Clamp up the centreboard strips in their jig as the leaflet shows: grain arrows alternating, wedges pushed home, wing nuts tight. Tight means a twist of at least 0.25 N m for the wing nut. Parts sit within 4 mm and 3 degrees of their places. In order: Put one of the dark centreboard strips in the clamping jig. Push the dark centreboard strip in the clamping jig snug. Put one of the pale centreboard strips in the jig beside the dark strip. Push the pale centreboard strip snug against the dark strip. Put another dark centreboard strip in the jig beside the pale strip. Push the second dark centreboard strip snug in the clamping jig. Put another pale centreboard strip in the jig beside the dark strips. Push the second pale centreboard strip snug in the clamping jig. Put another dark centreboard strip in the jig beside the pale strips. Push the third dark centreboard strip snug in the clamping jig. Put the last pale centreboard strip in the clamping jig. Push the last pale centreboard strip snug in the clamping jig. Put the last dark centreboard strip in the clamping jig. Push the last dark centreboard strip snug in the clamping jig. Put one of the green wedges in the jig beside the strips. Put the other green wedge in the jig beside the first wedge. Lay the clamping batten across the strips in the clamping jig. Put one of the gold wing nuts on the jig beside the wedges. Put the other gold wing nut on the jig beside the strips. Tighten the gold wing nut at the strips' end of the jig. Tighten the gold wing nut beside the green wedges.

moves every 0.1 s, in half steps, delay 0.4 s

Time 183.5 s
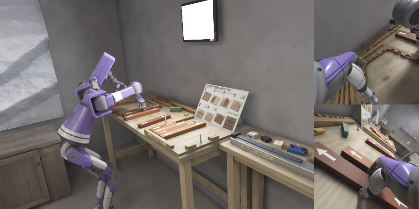C516 R449670794500600500548500412028t515518624i515577626m506543574r490540566e441610744 L398639854500600500412500453096t515512623i521394624m504394625r487393622e305615851

Rm500500497r500500497
Rm500500497r500500497
R500496500m500500497r500501497
R500476500
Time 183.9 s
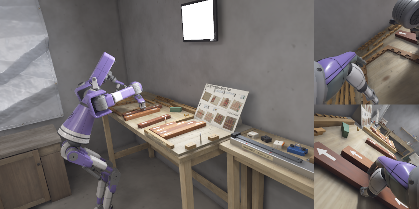C516 R449670794500600500548500412025t515520624i515575625m506543570r490540562e441610744 L398639854500600500412500453096t515512623i521394624m504394625r487393622e305615851

R500452500i503472492m500500497r500501498e494460499 Le498500500
R500422500t503528492r500501498e486432500
R500404500e478416499
R498402500t503526493i503474493m500501499r500501499e473420498
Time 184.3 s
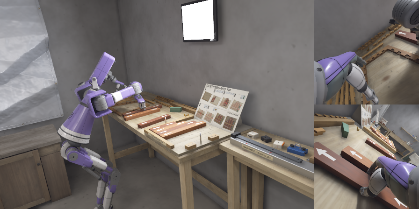C516 R449670794500600500548500412025t515519624i516575625m506543566r490541559e441610744 L398639854500600500412500453096t515512623i521394624m504394625r487393622e305615851

R498414500r500501499e471430498
R500438500i503475493e478452499
R500458500m500501499e484470502
R500480498e492486501
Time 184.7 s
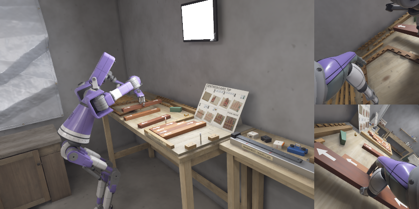C516 R449654794500600500548500412025t515519624i515575625m506543564r490542556e439598743 L398639854500600500412500453096t515512623i521394624m504394625r487393622e305615851

Rt501525494
R500498500
hold
hold
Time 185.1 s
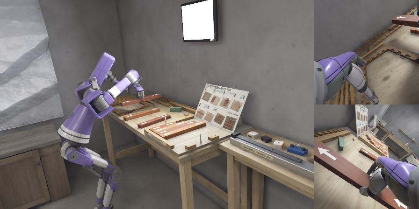C516 R449643794500600500548500412026t516519624i514575625m506545563r490543556e434587743 L398639854500600500412500453096t515512623i521394624m504394625r487393622e305615851

B503495500
B509488501
B515479502
B519472502
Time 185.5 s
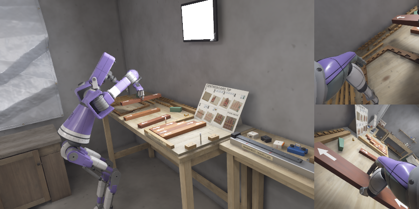C516 R449642794500600500548500412026t515519624i514575625m506545562r490543556e434587743 L398639854500600500412500453096t515512623i521394624m504394625r487393622e305616851

B520469502
B520470502
B517475502
B512483501
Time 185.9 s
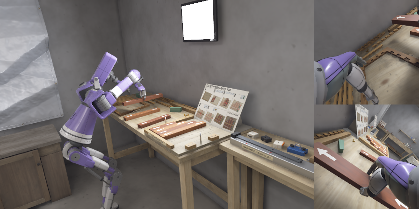C516 R454642791500600500549500413026t515519624i514575625m506545562r490543556e438587741 L403639851500600500412500453096t515512623i521394624m504394625r487393622e309616848

B505492501
hold
hold
hold
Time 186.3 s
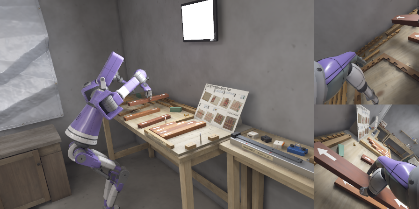C516 R467643785500600500549501413026t515519624i514575625m506545562r490543556e451587734 L415639845500600500412500452096t515512623i521394624m504394625r487393622e321616841

hold
hold
hold
hold
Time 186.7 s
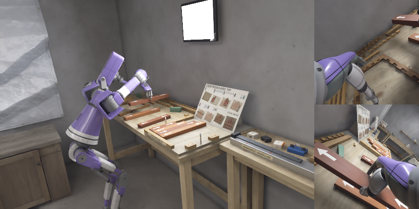C516 R467642785500600500549500413026t515519624i514575625m506545562r490543556e453587733 L415639845500600500412500452096t515512623i521394624m504394625r487393622e323616840

R506492487
R515488467
R531488433e537474436
R546494402t500526493i504476494e537454408
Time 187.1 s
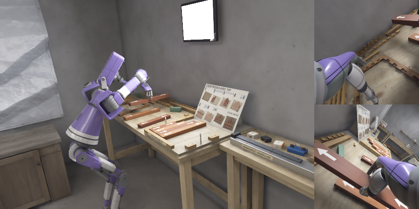C516 R467642785500600500549500413026t515519624i514575625m506545562r490543556e453587733 L416639844500600500412500452096t515512623i521394624m504394625r487393622e323616840

R554498383e537452392
R553498381e534466388
R554496383t502527493i503474493e534482388
R555498381e530492385
